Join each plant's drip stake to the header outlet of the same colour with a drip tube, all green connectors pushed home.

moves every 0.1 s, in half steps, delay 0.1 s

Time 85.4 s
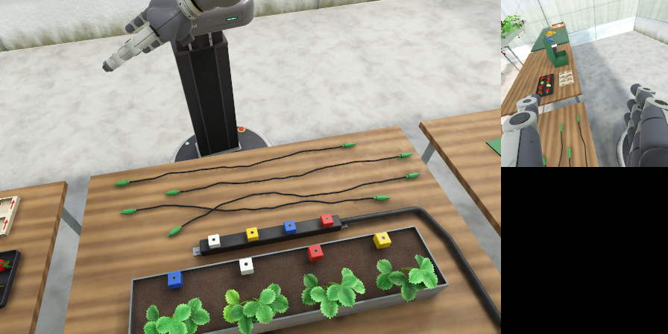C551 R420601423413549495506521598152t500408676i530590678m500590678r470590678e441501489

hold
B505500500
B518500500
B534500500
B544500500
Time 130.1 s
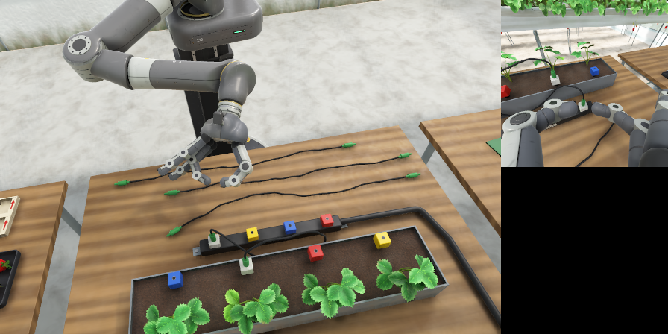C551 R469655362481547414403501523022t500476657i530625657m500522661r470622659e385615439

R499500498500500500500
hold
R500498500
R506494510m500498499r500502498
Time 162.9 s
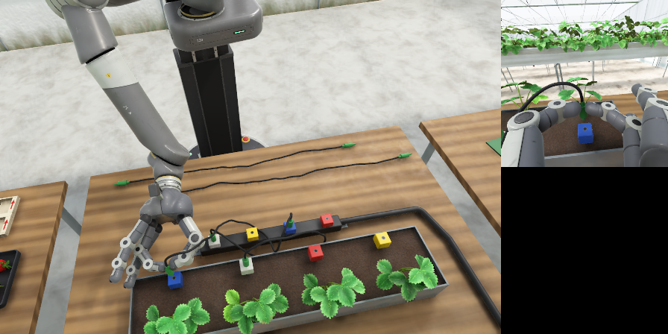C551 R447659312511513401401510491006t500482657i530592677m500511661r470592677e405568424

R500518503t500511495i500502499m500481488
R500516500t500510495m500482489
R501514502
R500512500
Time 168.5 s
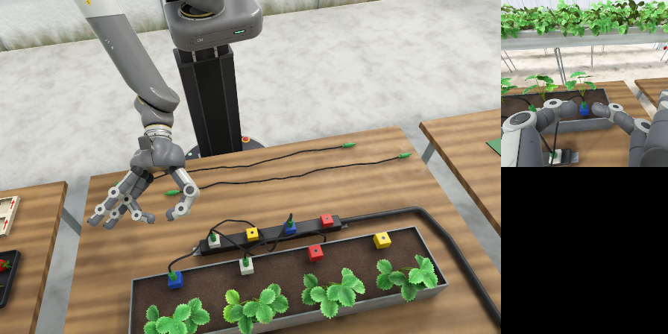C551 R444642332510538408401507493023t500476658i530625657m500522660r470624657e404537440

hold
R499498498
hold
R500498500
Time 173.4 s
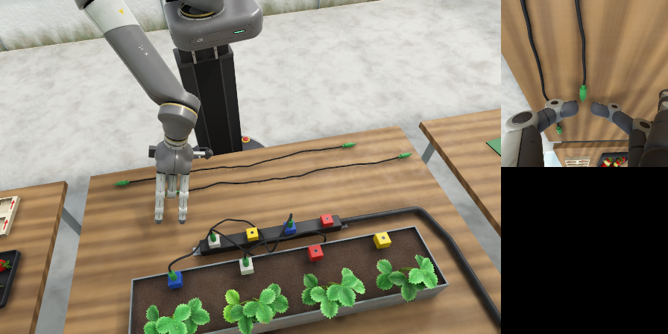C551 R429690387471595490516495401019t500478658i530624657m500520660r470624657e408544433

R507538499500500503500
R503532497
R500524500
R500518500
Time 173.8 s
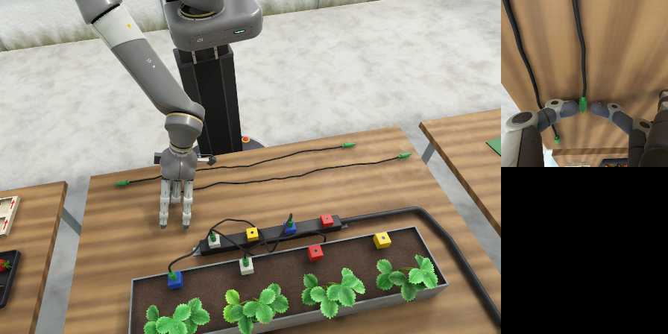C551 R431697387469595490516495401019t500478658i530625657m500520660r470625657e409550428

Re492512499
Rt500504500m500496500
R500504500m500495500
Rm500495500
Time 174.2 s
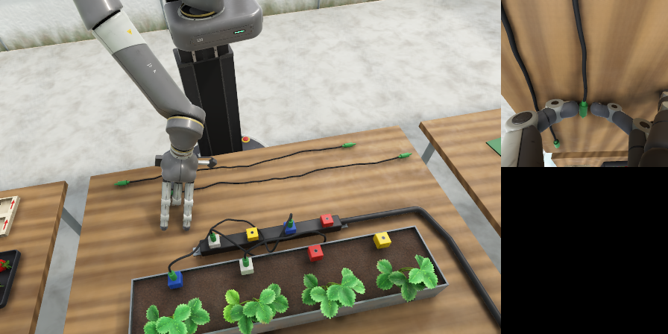C551 R431699387470595491516495401017t500479657i530625657m500519660r470625657e408552428

Rt500503501m500495500
Rm500495500
Rt500501499i500499501m500494497r500499501
Rt500508494i500494505m500483489r500494505
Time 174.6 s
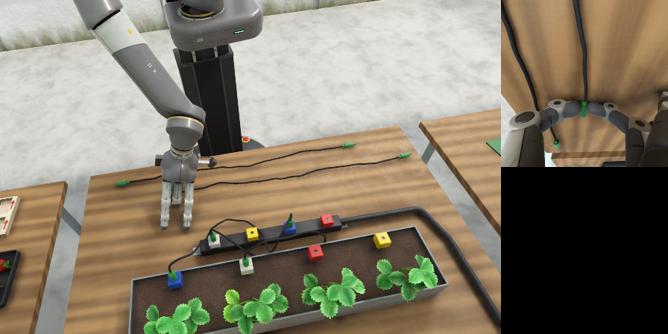C551 R431699387470595490516495401009t500482658i530624657m500514661r470624657e408552428

Rt500515490i500493506m500474481r500493506
R502500499t500517489i500492506m500473480r500492506
R503490500t500519489i500492506m500471480r500492506
R504480502i500492506r500492506
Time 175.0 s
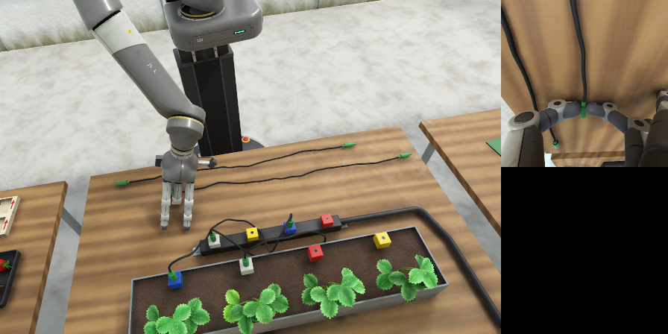C551 R431699387470595490516495401007t500483656i530620660m500513659r470617663e408552428

R507466502i500492506r500492505
R510458502t500516491i500492505m500474483r500492505
R508460501t500512493i500492505m500479487r500492505
R506470500t500509495i500492505m500484490r500492505
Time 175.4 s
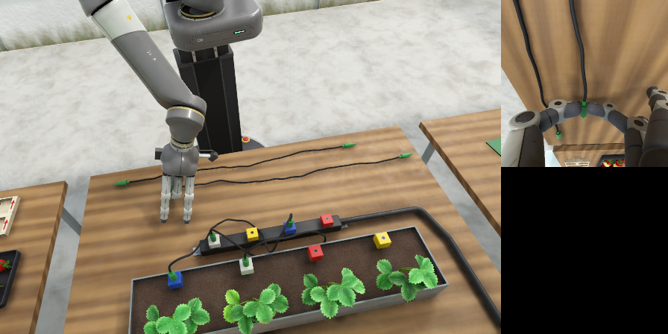C551 R433692387470595490516495401006t500484657i530610668m500513660r470607670e410546430

R503484500t500508495i500492505m500485491r500492505
Ri500492505r500492504
Ri500491504r500495502
R500500500
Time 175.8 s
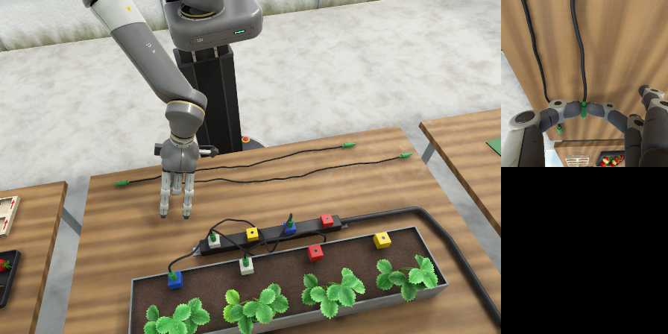C551 R433689387470595490516495401006t500483657i530600674m500513660r470597676e411542432

R501496502i500495502r500498501
R503474500
R507450499499502498500e498464525
R510434499492508491500e492450543
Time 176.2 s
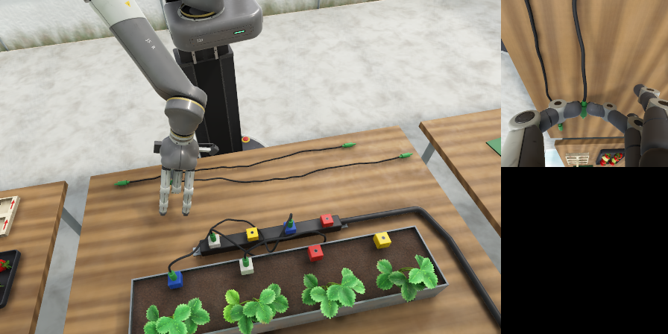C551 R434685387470595490516495401006t500483657i530594676m500513660r470595677e411541433

R513430500487516485500t500509495m500484491e490442556
R514434498482520482500t500511493m500481488r500500499e490444559
R516444494479522479500t500513492m500478486e491450557
R518448493479522479500t500515491m500476484e494456555
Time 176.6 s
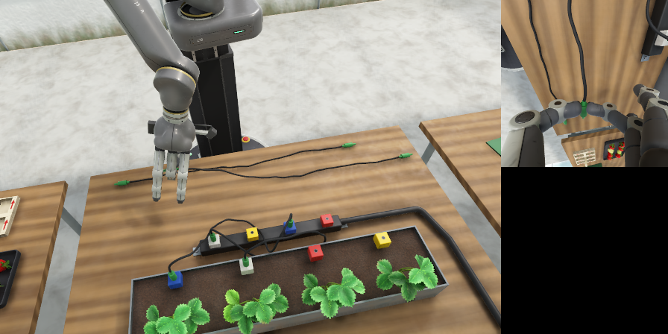C551 R437670387479596482502482402006t500483657i530594676m500513660r470594677e410529444

R518450493479522479500t500513492m500478486
R521452490479522479500t500511493i500499501m500481488r500499501
R525454489479522479500t500513492m500478486r500500501
R529458488479522479500t500510494i500498501m500483489r500498501
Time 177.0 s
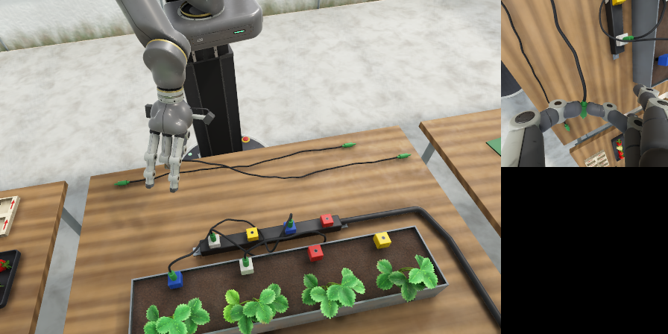C551 R441659384490595469481468407006t500483657i530594677m500513660r470594676e410519456

R529460485479522479500t500508495i500499500m500486491
R533462483479522479500t500509495m500484491r500499500e506480529
R534464481479522479500i500501499m500486492r500501499e495490522
R536468480479522479500t500510494i500502499m500483489r500502499e483500514
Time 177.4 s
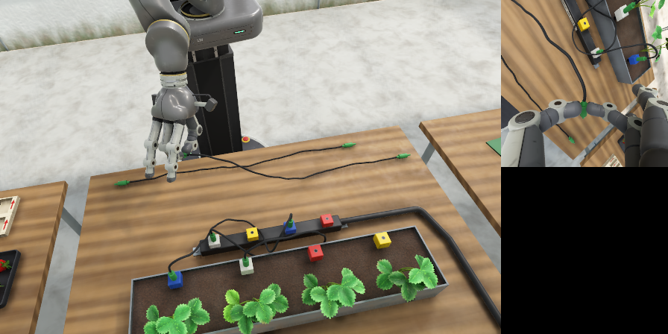C551 R449650381498589455460458418006t500483657i530592677m500513660r470592677e413513463

R537472479479522479500t500509495i500501500m500484491
R539474477479522479500t500511493i500501500m500481488
R542478475478522477500t500513492m500478486
R543482473476522478500m500479486
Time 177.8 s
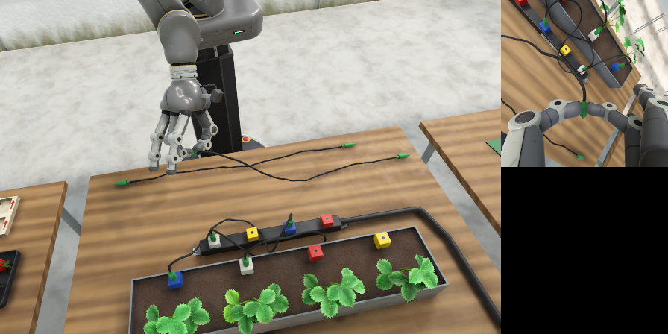C551 R457643376503581441440454434006t500483657i530594676m500513660r470594676e409514464

R543484473476522478500e452556462
R545486472478522477500t500515491m500476484e461560454
R545490472479522479500t500517489m500473481e477562446
R546496471477522480500t500519488m500471479
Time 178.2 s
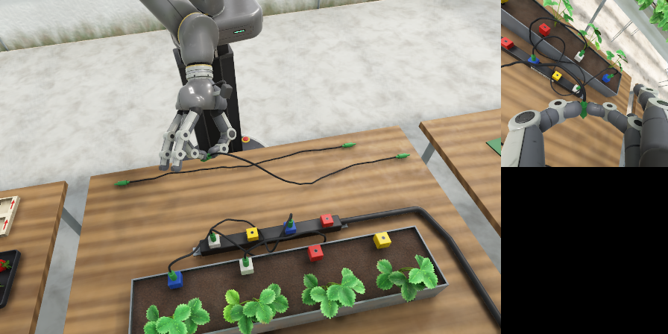C551 R467640369505569428423456453006t500483657i530594676m500513660r470594676e400525457

R549500471476522478500
R546506471478522477500t500520487m500469478
R542512469479524479500
R541518468477524480500e527584421
